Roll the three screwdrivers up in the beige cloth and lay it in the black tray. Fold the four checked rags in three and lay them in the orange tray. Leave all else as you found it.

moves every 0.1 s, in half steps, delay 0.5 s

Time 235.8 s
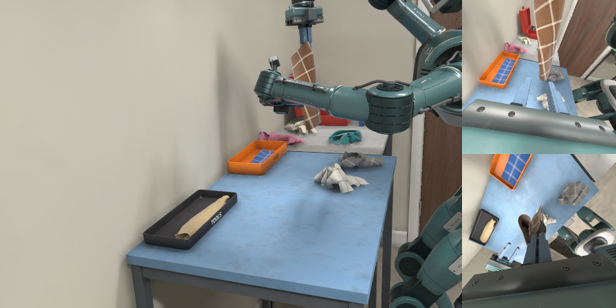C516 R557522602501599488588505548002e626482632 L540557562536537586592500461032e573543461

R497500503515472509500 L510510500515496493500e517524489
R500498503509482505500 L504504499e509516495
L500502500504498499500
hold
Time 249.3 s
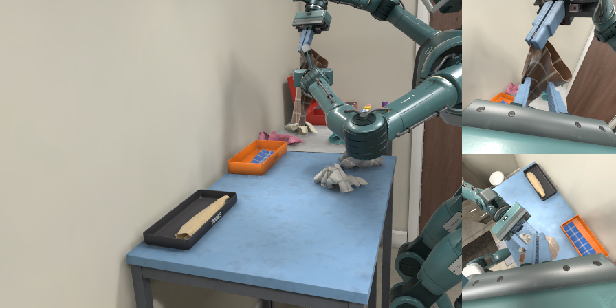C516 R553521602461583459427500569002e636492663 L560540603511500599599500489032e566560477

L488500476
L487500487
R500500500 L490500503
L495498517
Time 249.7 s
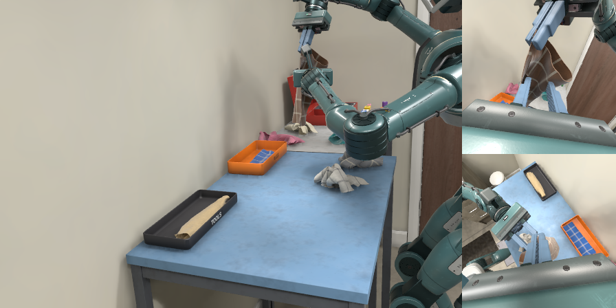C516 R553521602461583459427500569002e636492663 L560540603511500599599500489032e566560477

L499500527
L500500528
L502500519
hold
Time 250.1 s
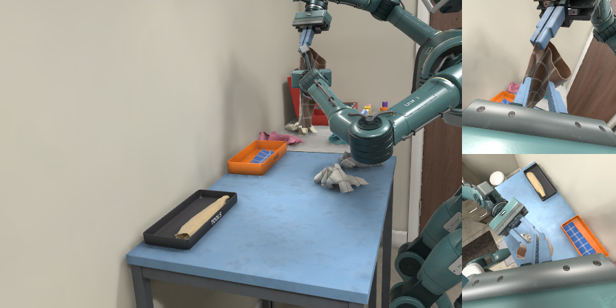C516 R553521602461583459427500569002e636492663 L558540599511500599599500489032e569561474

hold
hold
hold
hold
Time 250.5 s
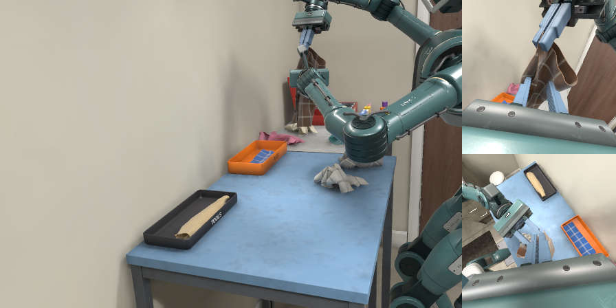C516 R553521602461583459427500569002e636492663 L557540604511500599599500489032e566561478

hold
hold
hold
hold
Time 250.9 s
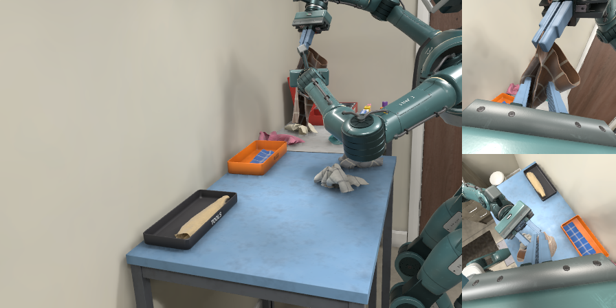C516 R553521602461583459427500569002e636492663 L557540604511500599599500489032e566561479

hold
hold
hold
hold
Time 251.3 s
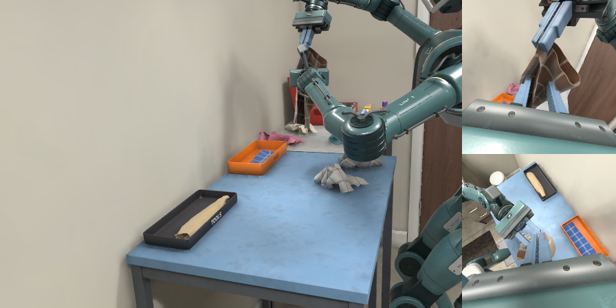C516 R553521602461583459427500569002e636492663 L557540604511500599599500489032e566561479

L498500504
L497500505500500500490
L498500504500500500490
L498500501500500500472
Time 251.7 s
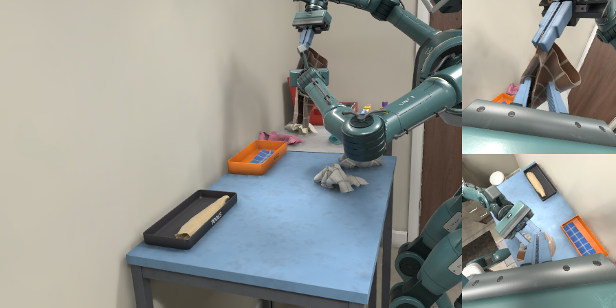C516 R553521602461583459427500569002e636492663 L557540604511500599599500489032e566561479

hold
hold
hold
hold
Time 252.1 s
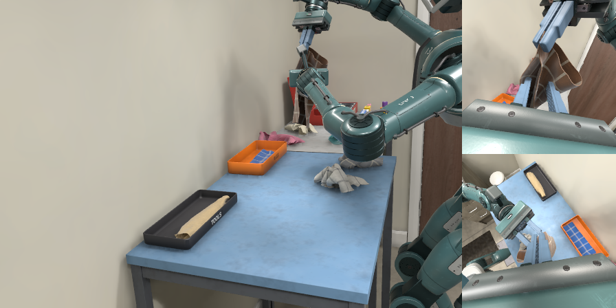C516 R553521602461583459427500569002e636492663 L557540605511500599599500489028e566561480

hold
hold
hold
R500500500500500500509
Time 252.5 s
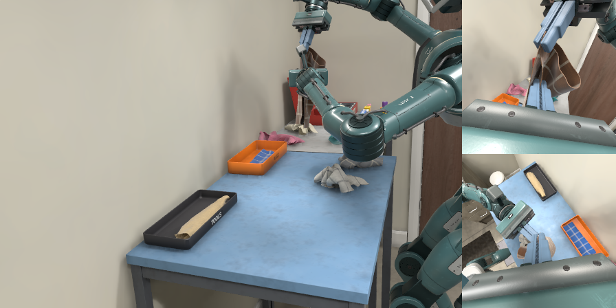C516 R553521602461583459427500569002e636492663 L557540605511500599599500489002e566561480

hold
R500500500500500500509
hold
hold
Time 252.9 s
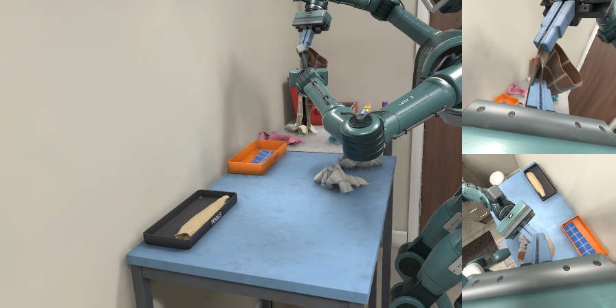C516 R553521602461583459427500569002e636492663 L557540605511500599599500489002e566561480

hold
hold
hold
L502502499
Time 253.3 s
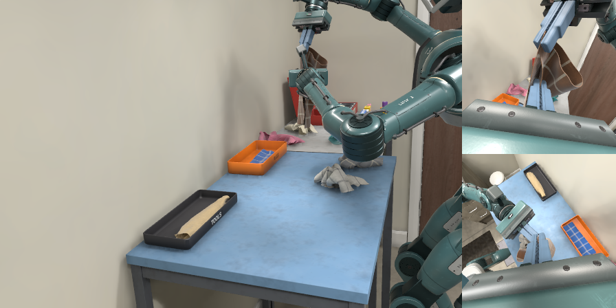C516 R553521602461583459427500569003e636492663 L557540605511500599599500489002e566561480

L502506499
L503510500
L504512499
L504514499
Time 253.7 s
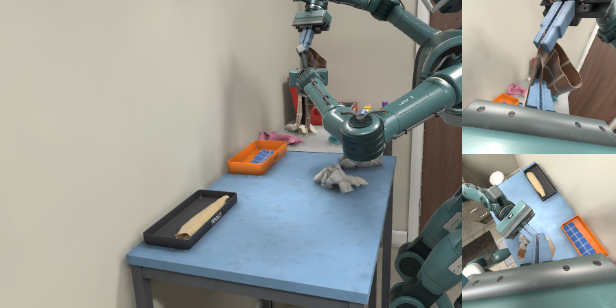C516 R553521602461583459427500569003e636492663 L557540605511500599599500489002e566561480

L503516497
L503518497
L503518497
L504516499
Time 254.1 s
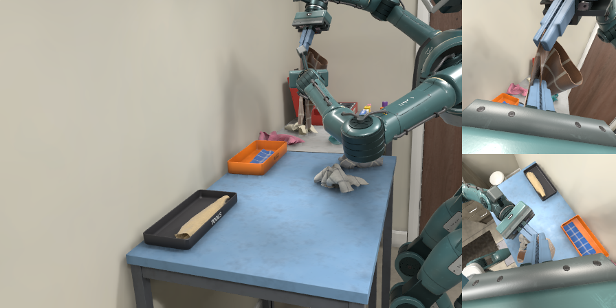C516 R553521602461583459427500569003e636492663 L557541605511499599599500489002e566562480

L503514500
hold
hold
hold
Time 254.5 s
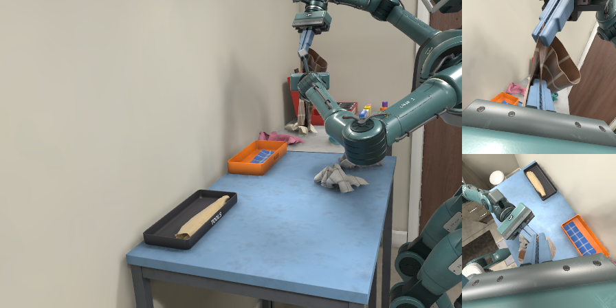C516 R553522602462583459427500569003e636492663 L558543605511499599599500489002e567563479

hold
hold
hold
hold
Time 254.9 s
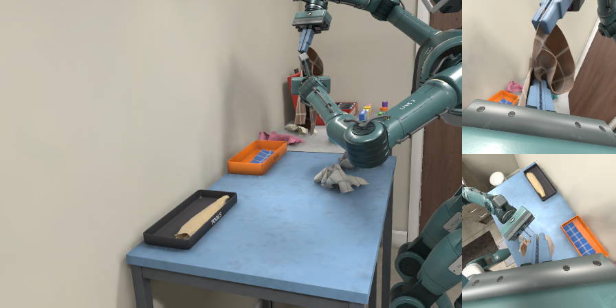C516 R553521602461583459427500569002e636492663 L558546605511500599599500489002e568565479

hold
hold
hold
hold
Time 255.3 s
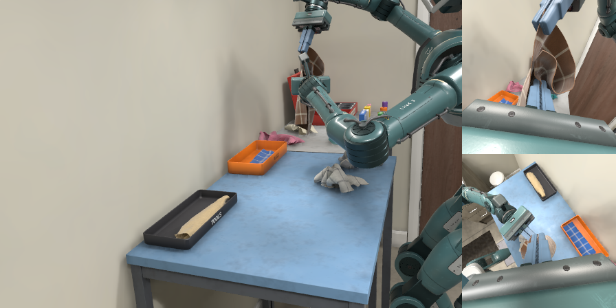C516 R553521602461583459427500569002e636492663 L558545605511500599599500489002e568565479

hold
hold
R500500500500500500490
hold
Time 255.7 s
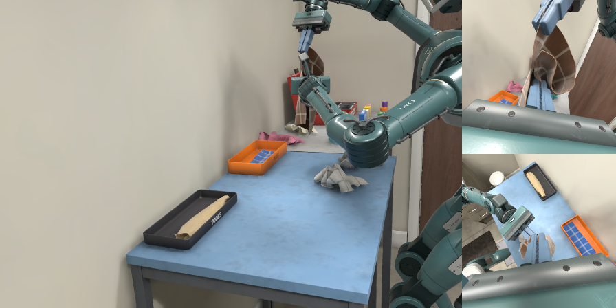C516 R553521602461583459427500569002e636492663 L558545605511500599599500489002e568565479

hold
hold
hold
L506514488498504501500
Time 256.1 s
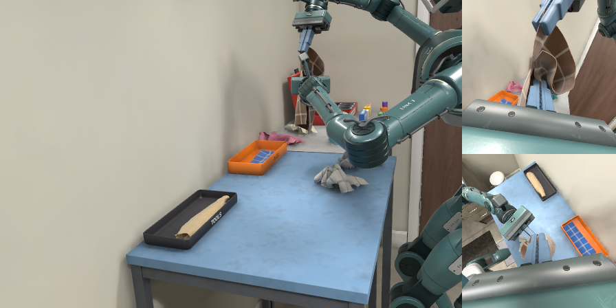C516 R553521602461583459427500569002e636492663 L558545605511500599599500489002e568565479

L511528476497508500500e516514479
L513536469497508500500e523518474
L515536467496508501500
L512534470496508501500
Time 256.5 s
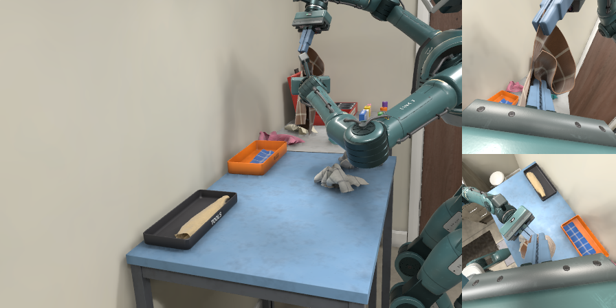C516 R553521602461583459427500569002e636492663 L558545605511500599599500489002e568565479

L510526477497508500530
L506516488
L502506496
hold
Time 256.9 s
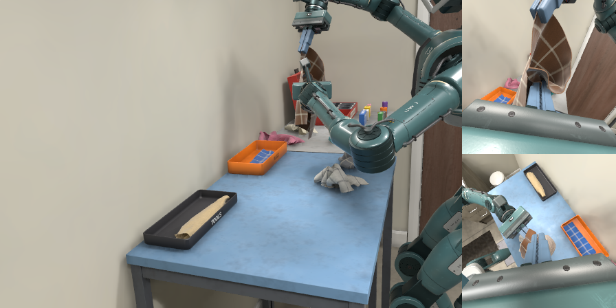C516 R553521602461583459427500569002e636492663 L560550600515501599599500485002e571567475

hold
hold
hold
hold
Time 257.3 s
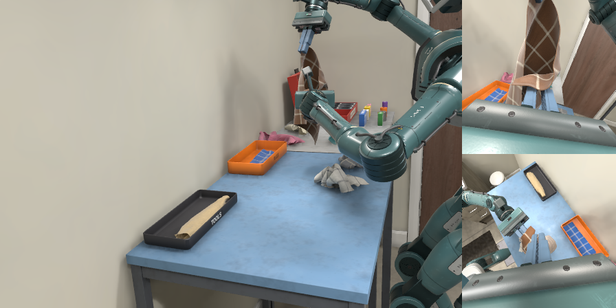C516 R553521602461583459427500569002e636492663 L562556595520503598598500480015e574570472

hold
hold
R497500500494502508500 L495504478500504500500
R497500500486502514500 L490508456500506500500
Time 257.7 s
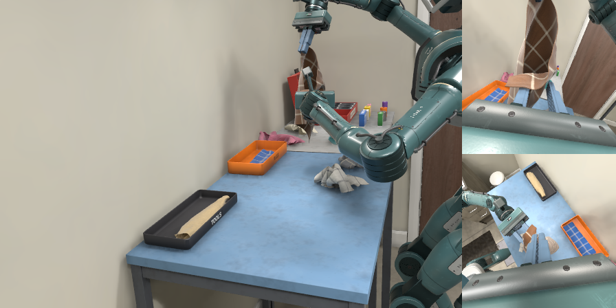C516 R553521602461583459427500569002e636492663 L562556595520503598598500480032e574570472

R498500501481504518500 L485512440498506501500
R497500503480504519500 L482512437498506501500
R497498503480504519500 L480514437500508500500
R496500501481504518500 L478514441500508500500e520494474
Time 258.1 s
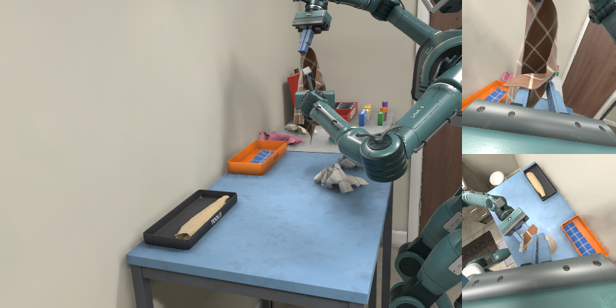C516 R553521602461583459427500569002e636492663 L562556595520503598598500480032e574570472

R494502499481504521500 L475516443498508501500e512488477
R495502497479504522500 L473516445498510501500
R495502497479504522500 L470516447497510500500
R493500498481504521500 L469516453497508500500
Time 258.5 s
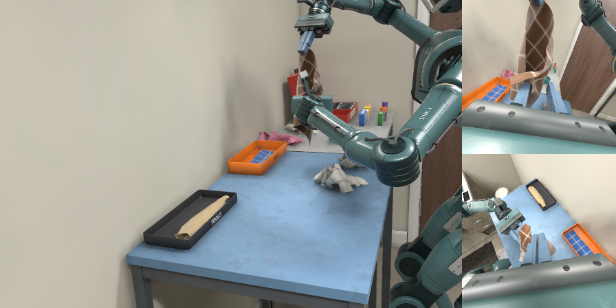C516 R552521602451572451429500571002e641496670 L559558584524504597597500476032e580571465

R494500499481504521500 L474514462497508503500
R496500498481504521500 L480510472497508503500
R499498498487504513500 L487506484498506501500
hold
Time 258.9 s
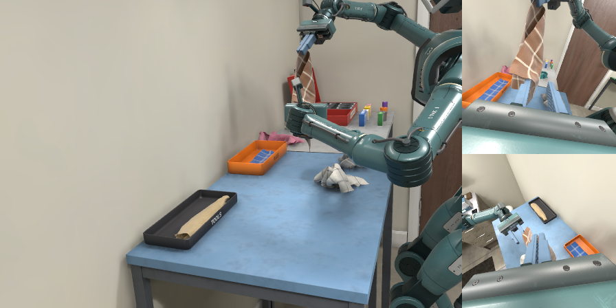C516 R551521602441558444431499572002e645502676 L555561573529505596596500471032e583569460

R500498500500500500500
hold
hold
hold
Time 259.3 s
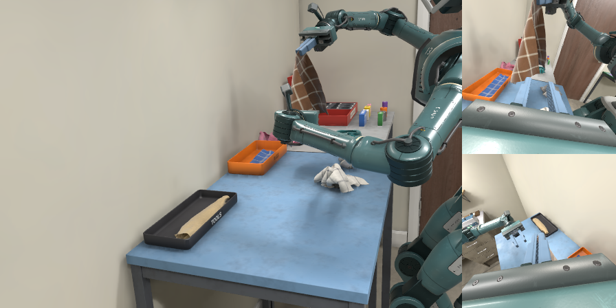C516 R550521602430537438433499575002e648507681 L548564563536507593593501464032e583569460

R500500500
hold
hold
hold
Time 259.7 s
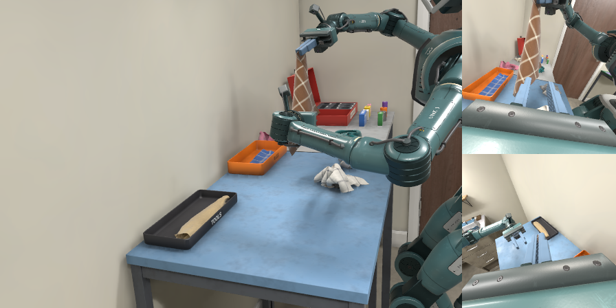C516 R550521602430534438434500575002e649507681 L548565562537507593593500463032e583569461

hold
hold
hold
hold
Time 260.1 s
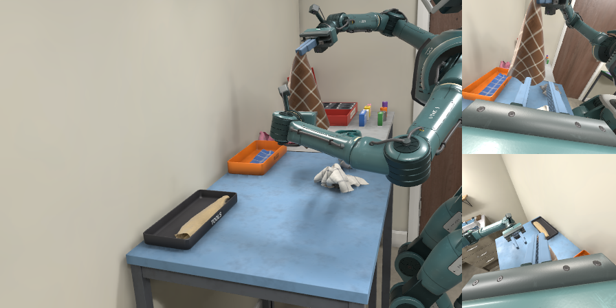C516 R550521602430534438434500575002e649507681 L548565562537507593593500463032e583569461

hold
hold
hold
hold
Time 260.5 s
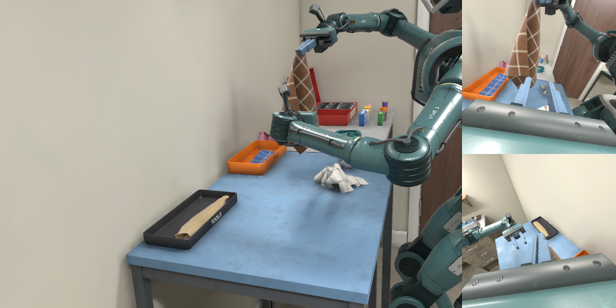C516 R550521602430534438434500575002e649507681 L548565562537507593593500463032e583569461

hold
hold
hold
hold
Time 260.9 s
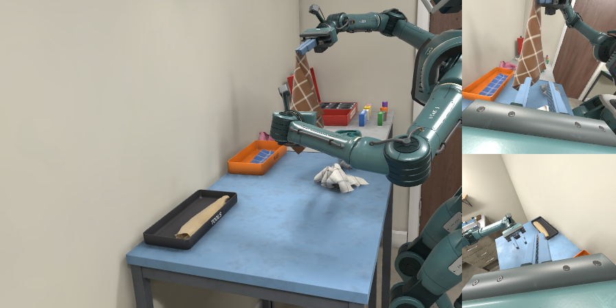C516 R550521602430534438434500575002e649507681 L548565562537507593593500463032e583569461

hold
hold
hold
hold
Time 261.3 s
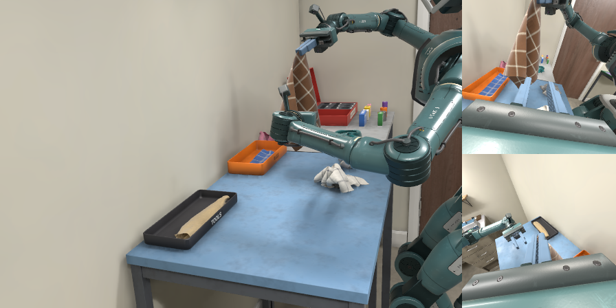C516 R550521602430534438434500575002e649507681 L548565562537507593593500463032e583569461

hold
hold
hold
hold
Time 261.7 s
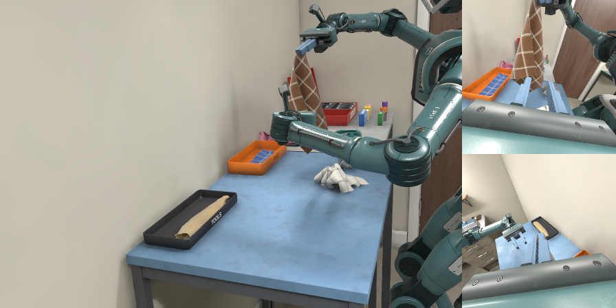C516 R550521602430534438434500575002e649507681 L548565562537507593593500463032e583569461

hold
hold
hold
hold
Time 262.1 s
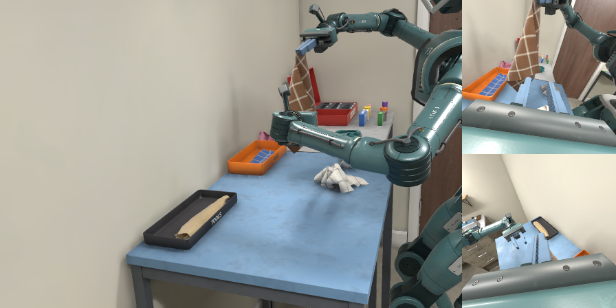C516 R550521602430534438434500575002e649507681 L548565562537507593593500463032e583569461

hold
hold
hold
hold
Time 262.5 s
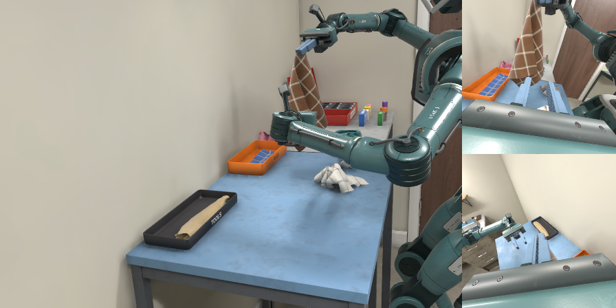C516 R550521602430534438434500575002e649507681 L548565562537507593593500463032e583569461

hold
hold
hold
hold
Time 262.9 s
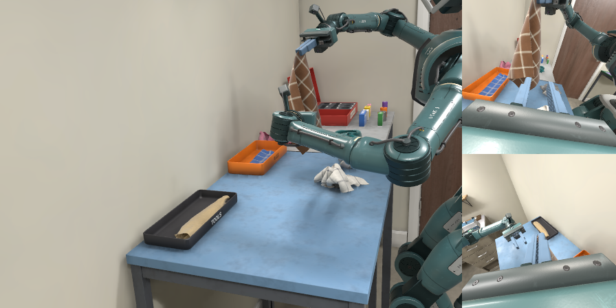C516 R550521602430534438434500575002e649507681 L548565562537507593593500463032e583569461

hold
hold
hold
hold
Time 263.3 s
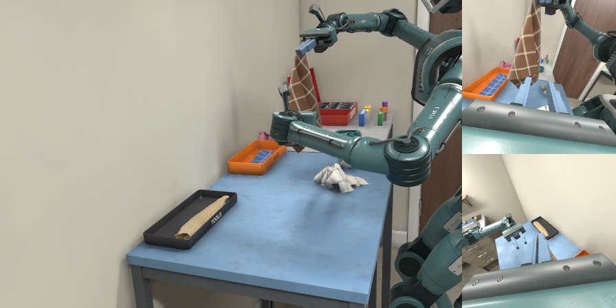C516 R550521602430534438434500575002e649507681 L548565562537507593593500463032e583569461

hold
hold
hold
hold
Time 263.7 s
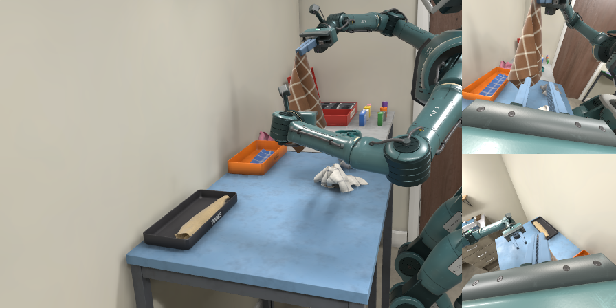C516 R550521602430534438434500575002e649507681 L548565562537507593593500463032e583569461

hold
hold
hold
hold
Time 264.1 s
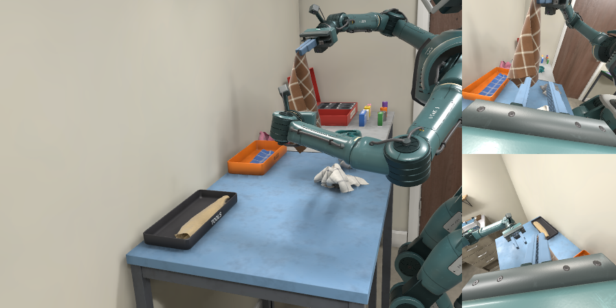C516 R550521602430534438434500575002e649507681 L548565562537507593593500463032e583569461

hold
hold
hold
hold
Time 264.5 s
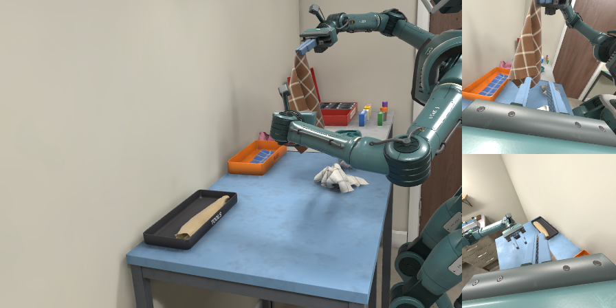C516 R550521602430534438434500575002e649507681 L548565562537507593593500463032e583569461

hold
hold
hold
hold
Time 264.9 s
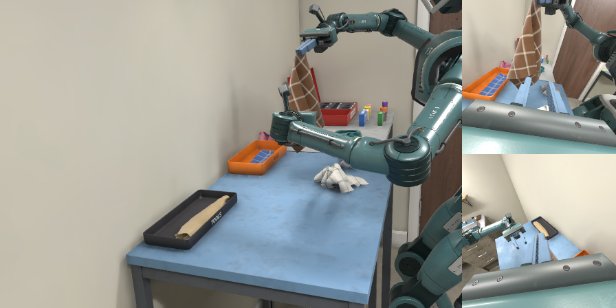C516 R550521602430534438434500575002e649507681 L548565562537507593593500463032e583569461

hold
hold
hold
hold
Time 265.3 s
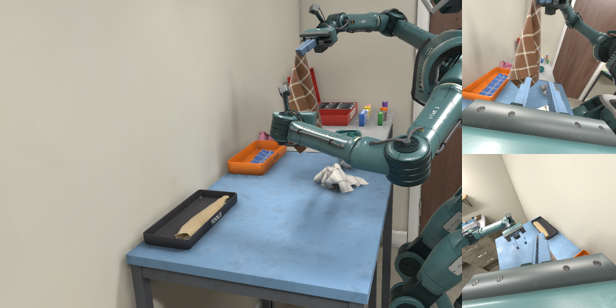C516 R550521602430534438434500575002e649507681 L548565562537507593593500463032e583569461

hold
hold
hold
hold
